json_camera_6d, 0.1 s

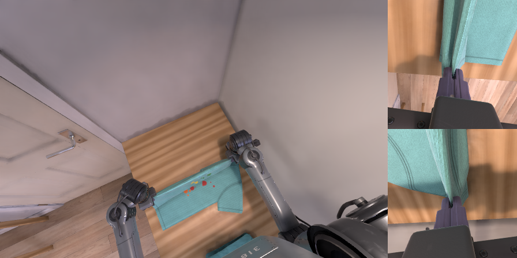R 192 143 858, 7 47 88, -43 -78 46, 4. L -195 316 791, 5 48 87, 42 78 -46, 4. Base. Camera 959, 0 -36 -93
{"right": {"position": [0.192, 0.143, 0.858], "rotation": [-0.902, 0.406, -0.150, -0.427, -0.781, 0.456], "gripper": 0.004}, "left": {"position": [-0.195, 0.316, 0.791], "rotation": [0.906, -0.392, 0.160, 0.419, 0.784, -0.458], "gripper": 0.004}, "base": [0.000, 0.000, 0.000]}

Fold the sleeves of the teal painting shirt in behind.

{"right": {"position": [0.187, 0.137, 0.872], "rotation": [-0.902, 0.404, -0.153, -0.425, -0.765, 0.485], "gripper": 0.000}, "left": {"position": [-0.200, 0.310, 0.805], "rotation": [0.906, -0.394, 0.154, 0.417, 0.769, -0.484], "gripper": 0.005}, "base": [0.000, 0.000, 0.000]}
